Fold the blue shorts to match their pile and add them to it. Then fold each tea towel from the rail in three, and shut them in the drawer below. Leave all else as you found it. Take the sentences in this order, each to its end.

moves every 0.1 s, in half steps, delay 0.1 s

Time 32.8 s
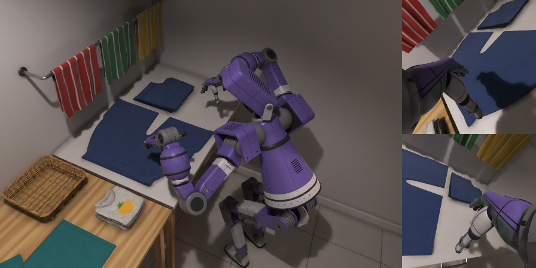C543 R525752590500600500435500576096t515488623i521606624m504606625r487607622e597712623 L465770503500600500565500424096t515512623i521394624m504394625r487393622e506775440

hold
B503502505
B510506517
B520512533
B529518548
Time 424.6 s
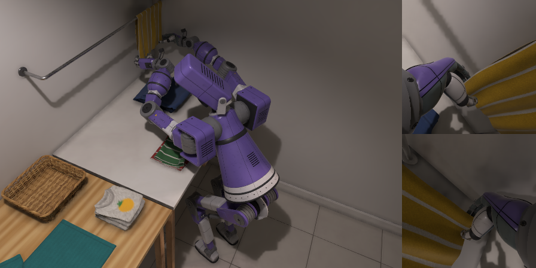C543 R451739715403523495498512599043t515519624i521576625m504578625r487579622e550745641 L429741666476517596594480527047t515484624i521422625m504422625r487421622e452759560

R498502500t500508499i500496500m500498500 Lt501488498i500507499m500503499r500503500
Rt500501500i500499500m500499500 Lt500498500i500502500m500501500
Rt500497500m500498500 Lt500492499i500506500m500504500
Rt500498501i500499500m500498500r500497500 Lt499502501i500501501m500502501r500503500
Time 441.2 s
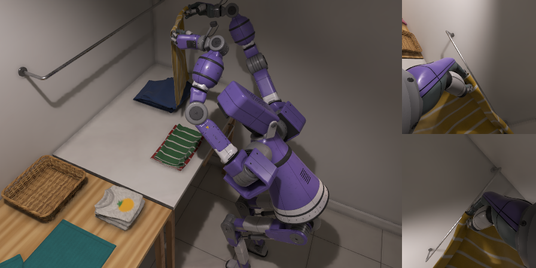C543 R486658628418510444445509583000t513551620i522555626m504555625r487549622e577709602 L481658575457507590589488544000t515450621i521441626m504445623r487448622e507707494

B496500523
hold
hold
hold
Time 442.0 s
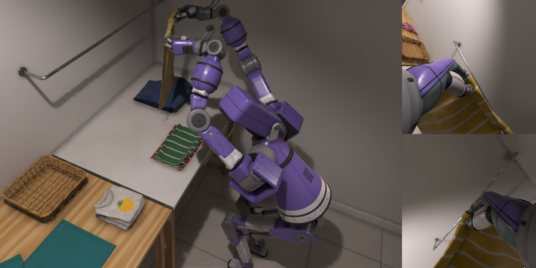C543 R480658620421510440440509580000t513551620i522555626m504555625r487549622e573709601 L477659568452507587587488549000t515450621i521441626m504445623r487448622e508707489

hold
hold
hold
hold
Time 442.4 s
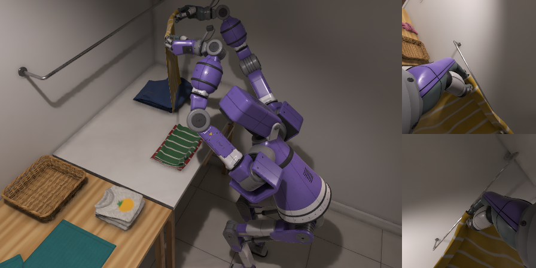C543 R480658620421510440440509580000t513551620i522555626m504555625r487549622e573709601 L477659568452507587587488549000t515450621i521441626m504445623r487448622e508707489

hold
hold
hold
hold
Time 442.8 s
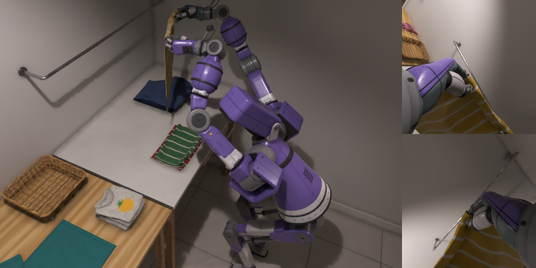C543 R480658620421510440440509580000t513551620i522555626m504555625r487549622e573709601 L477659568452507587587488549000t515450621i521441626m504445623r487448622e508707489

hold
hold
hold
hold
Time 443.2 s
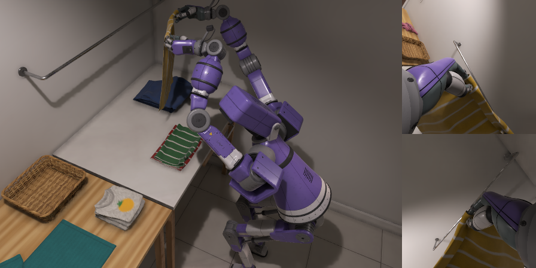C543 R480658620421510440440509580000t513551620i522555626m504555625r487549622e573709601 L477659568452507587587488549000t515450621i521441626m504445623r487448622e508707489

hold
hold
hold
hold
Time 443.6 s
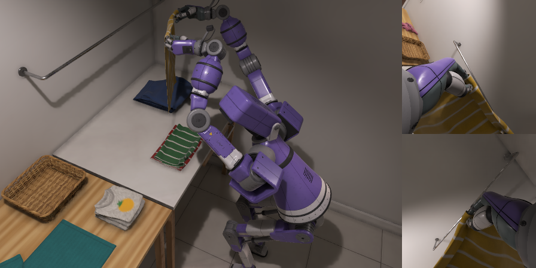C543 R480658620421510440440509580000t513551620i522555626m504555625r487549622e573709601 L477659568452507587586488549000t515450621i521441626m504445623r487448622e508707489

hold
hold
hold
hold
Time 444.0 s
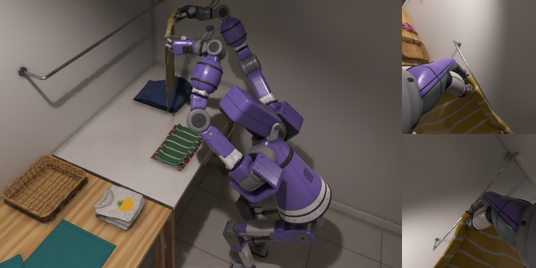C543 R480658620421510440440509580000t513551620i522555626m504555625r487549622e573709601 L477659568452507587586488549000t515450621i521441626m504445623r487448622e508707489

hold
hold
hold
hold
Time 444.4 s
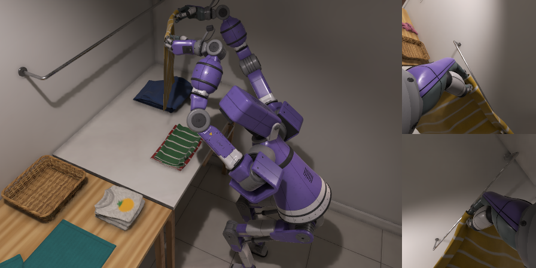C543 R480658620421510440440509580000t513551620i522555626m504555625r487549622e573709601 L477659568452507587586488549000t515450621i521441626m504445623r487448622e508707489

hold
hold
hold
hold
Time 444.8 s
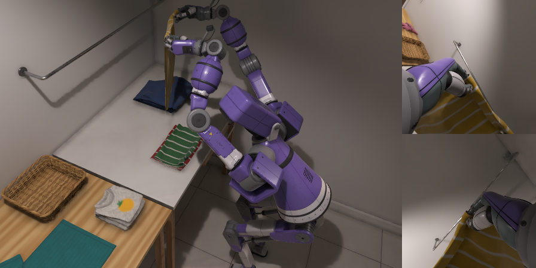C543 R480658620421510440440509580000t513551620i522555626m504555625r487549622e573709601 L477659568452507587587488549000t515450621i521441626m504445623r487448622e508707489

hold
hold
hold
hold
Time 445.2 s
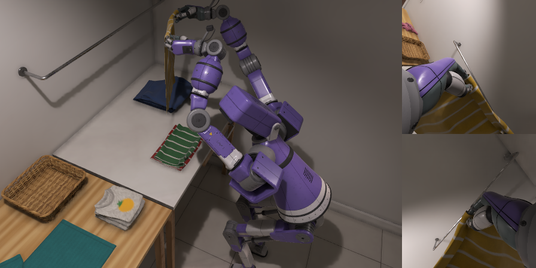C543 R480658620421510440440509580000t513551620i522555626m504555625r487549622e573709601 L477659568452507587587488549000t515450621i521441626m504445623r487448622e508707489

hold
hold
hold
hold
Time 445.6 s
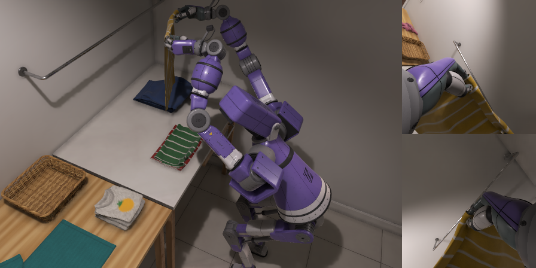C543 R480658620421510440440509580000t513551620i522555626m504555625r487549622e573709601 L477659568452507587586488549000t515450621i521441626m504445623r487448622e508707489

hold
hold
hold
R503502496 L501502496
R507504491 L504502490500502500500
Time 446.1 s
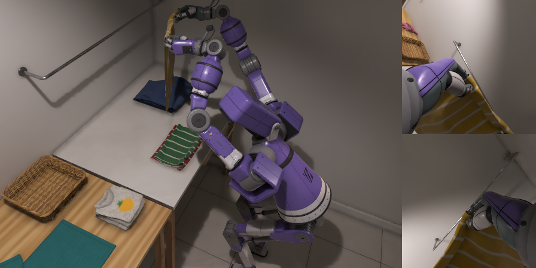C543 R480659620421510440440509580000t513551620i522555626m504555625r487549622e574709601 L477659568452507587587488549000t515450621i521441626m504445623r487448622e508707489

R510504485 L506504485500504500500
R513506480 L507506481500504498500
R518508475498498498500 L508508475500506498500
R520510473 L511508471500508498500
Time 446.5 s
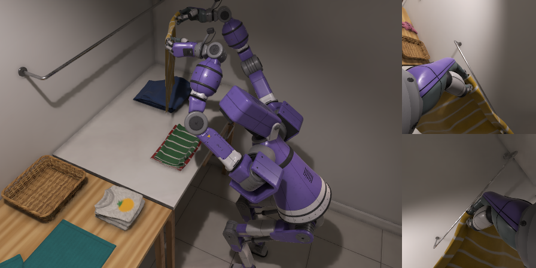C543 R483660616421511440440510580000t513551620i522555626m504555625r487549622e577713605 L479660564455507589588487546000t515450620i521441626m504445623r487448622e505709486

R523510467498498498500 L511510467498508498500
R526512464 L511512465498508498500
R526510464498498498500 L513510466500508498500
R526510466 L514510464500510498500e482506463
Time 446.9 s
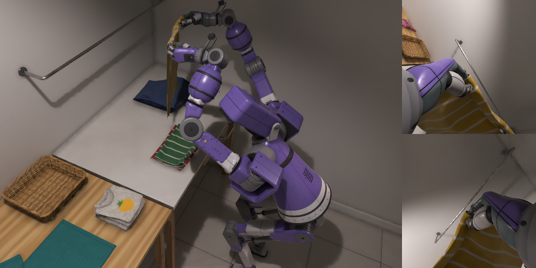C543 R488662608421511439440512579000t513551620i522555626m504555625r487549622e583717609 L482662556460508591590486540000t516450620i521441626m504445623r487448622e500712481

R526512466498498498500 L513510466498510498500e483500453
R526512464 L511512465498508498500e484502457
R526510464496498497500 L513512466498508498500
R526512466 L513512466500510498500
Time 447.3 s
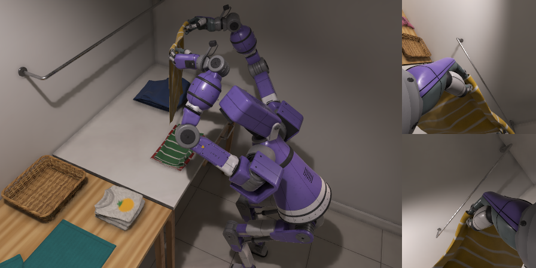C543 R494665601422511438440514579000t513551620i522555626m504555625r487549622e588720612 L485665549466509594593485535000t516450620i521441626m504445623r487448622e497713472

R526512464 L511510465500510498500
R524510463498498498500 L511510467498508498500
R526510464e521504505 L513510466498508498500
R526510464498498498500e524500504 L511512465500508498500
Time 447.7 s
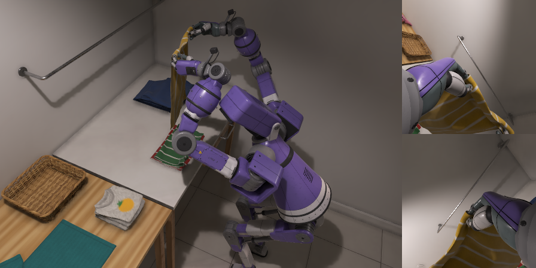C543 R498667594422511438440515578000t513551620i522555626m504555625r487549622e591721613 L487667543472509596594484529000t516450620i521441626m504445623r487448622e495716468

R526512464 L511512465500508498500
R524512463498498498500 L511510465498508498500e492508470
R524510463e507508505 L513510468498510498500e494506461
R526510464498498498500e501512504 L513512466500510498500e495504453
